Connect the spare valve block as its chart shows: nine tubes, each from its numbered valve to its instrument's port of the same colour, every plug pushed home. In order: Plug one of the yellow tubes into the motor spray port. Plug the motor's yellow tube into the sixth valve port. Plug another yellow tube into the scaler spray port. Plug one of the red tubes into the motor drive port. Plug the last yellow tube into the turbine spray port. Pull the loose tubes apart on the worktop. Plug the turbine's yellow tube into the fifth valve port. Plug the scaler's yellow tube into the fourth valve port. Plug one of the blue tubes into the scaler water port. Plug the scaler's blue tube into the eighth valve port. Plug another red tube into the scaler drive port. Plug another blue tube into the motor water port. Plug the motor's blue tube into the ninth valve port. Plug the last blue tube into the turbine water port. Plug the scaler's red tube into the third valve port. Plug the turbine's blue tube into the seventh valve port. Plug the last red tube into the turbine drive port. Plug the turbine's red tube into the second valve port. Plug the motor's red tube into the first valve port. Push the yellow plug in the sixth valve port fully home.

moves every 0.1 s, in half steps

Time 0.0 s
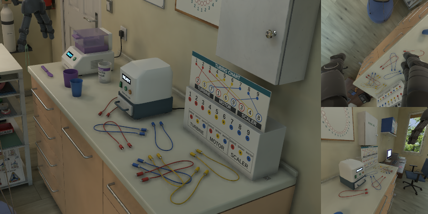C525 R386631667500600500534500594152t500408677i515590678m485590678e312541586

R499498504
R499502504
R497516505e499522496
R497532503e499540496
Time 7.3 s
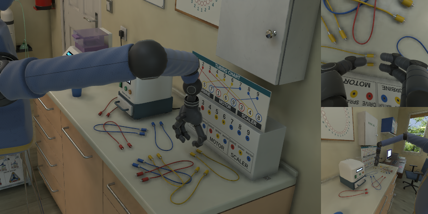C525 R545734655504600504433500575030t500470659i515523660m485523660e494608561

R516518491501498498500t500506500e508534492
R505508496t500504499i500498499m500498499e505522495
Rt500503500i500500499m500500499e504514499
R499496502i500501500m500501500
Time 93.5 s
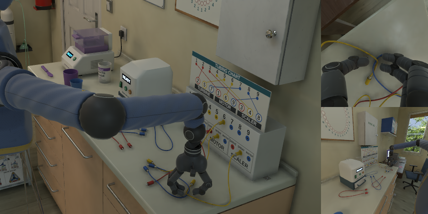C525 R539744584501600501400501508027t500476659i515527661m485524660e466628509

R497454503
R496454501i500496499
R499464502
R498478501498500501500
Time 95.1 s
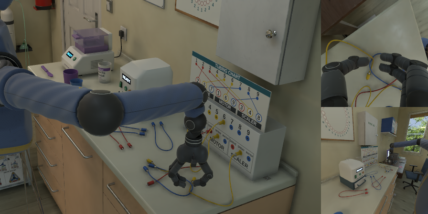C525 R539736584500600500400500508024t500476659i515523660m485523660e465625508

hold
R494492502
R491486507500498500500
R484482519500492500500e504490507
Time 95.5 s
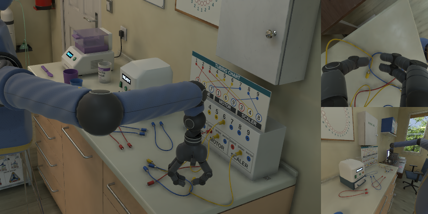C525 R538734584500600500400500507024t500476659i515523660m485523660e465625508

R474480534501486502500e508484512
R460480552499480504500
R448482568499472504500
R440488583499466504500
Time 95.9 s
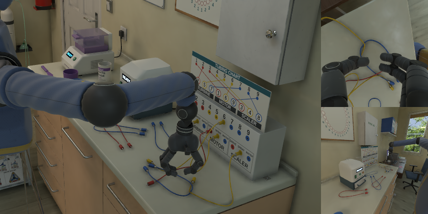C525 R529731597498600499401498489024t500476659i515523660m485523660e467621512

R434494591499462504500e532480541
R433498595500462506500e537474550
R435498595500462506500e541480557
R434500599500462506500e545484564
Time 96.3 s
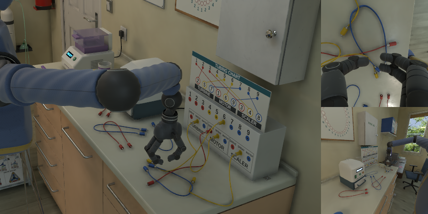C525 R515731617495600497408494461024t500476659i515523660m485523660e476616523

R436502599500462506500e546484570
R440504591500464506500e543482573
R445508586499466504500
R454514568499474504500
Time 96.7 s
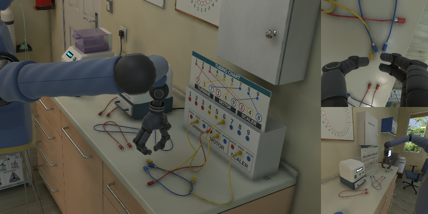C525 R503733637493600494422491438024t500476659i515522660m485523660e486611541

R466518549499482504500
R477520531501488502500
R488518516
R493514506502498499500
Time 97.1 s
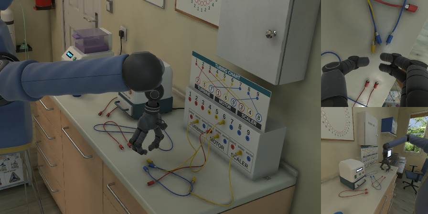C525 R499738642492599493427489433024t500476659i515522660m485523660e490612549

R497508503
R499502502
hold
hold
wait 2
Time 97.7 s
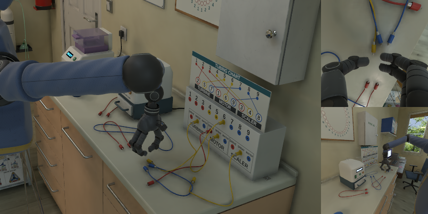C525 R499739643493599493427490432024t500476659i515522660m485523660e491613549

R499504498503498497500i500499500m500499500
R499514498506496492500t500503498i500497499m500497499
R499522498508496490500t500501499i500499499m500499499
R500528500510496491500t500504499i500497499m500496499e492524469
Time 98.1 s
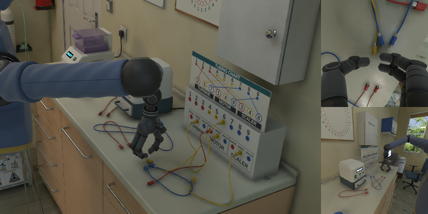C525 R499742642497600497428496430021t500477658i515521659m485521660e490616546

R499528498t500500501i500499500m500499500e494518479
R499522498t500502500i500498500m500498500e499516490
R503512497501500498500t500499501i500501501m500502501
R506504492
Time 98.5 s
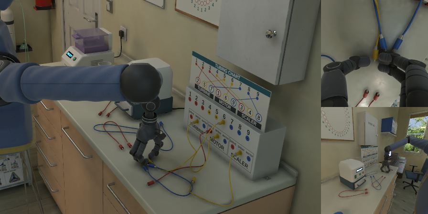C525 R500748641500600500429499430018t500479658i515519659m485519660e489619543

R510498485
R516498481
R519498478
R519498478
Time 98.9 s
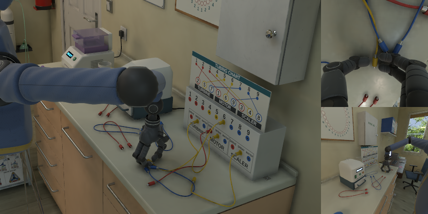C525 R504748637500600500429500430020t500478659i515520660m485521660e487620539

R513498486
R506498492
hold
R498500501
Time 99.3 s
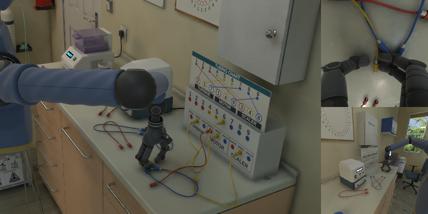C525 R506748635500600500429500430020t500478659i515520660m485521660e486621537

Rt500505500i500496500m500496500
R496498501m500495500
Rt500505500i500495500m500495500
Rt500504500i500495500m500495500
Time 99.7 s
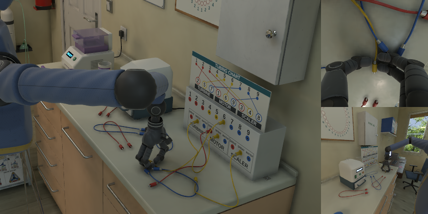C525 R506748635500600500429500430012t500483659i515517660m485517660e486621537

Ri500495500m500495500
Rt500503500i500495500m500495500
Rt500504500i500495500m500499500
Rt500499499i500495500
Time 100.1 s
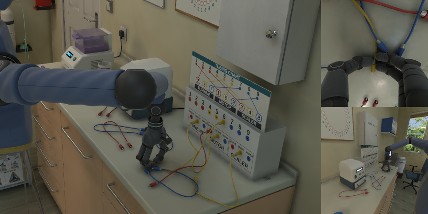C525 R506748635500600500429500430004t500485659i515511660m485513661e486621537

Rt500498499i500495500
Ri500495499m500500499
Ri500495500
Rt500501500i500499500m500499500
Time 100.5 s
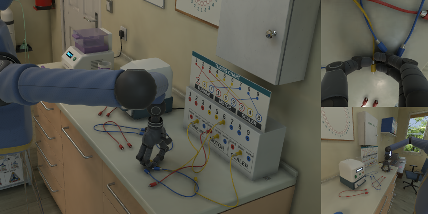C525 R506748635500600500429500430005t500483658i515506660m485514660e486621537

Rt500504499i500498499m500497499
Ri500499498
Ri500498498
Rt500503499m500497499
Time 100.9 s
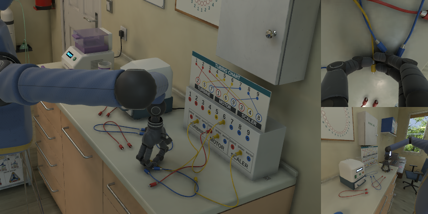C525 R506748635500600500429500430002t500485658i515506660m485513660e486621537

hold
hold
R500494500m500497499
R502488499
